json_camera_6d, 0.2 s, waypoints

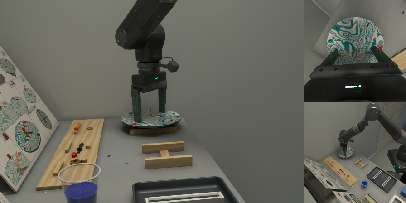R -5 35 868, 3 97 23, -59 20 -78, 110. Camera 275, -3 -97 -23
{"arm": {"position": [-0.005, 0.035, 0.868], "rotation": [0.805, 0.113, -0.582, -0.592, 0.200, -0.780], "gripper": 0.110}}

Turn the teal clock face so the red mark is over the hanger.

{"arm": {"position": [-0.004, 0.039, 0.868], "rotation": [0.590, 0.167, -0.790, -0.807, 0.158, -0.569], "gripper": 0.110}}
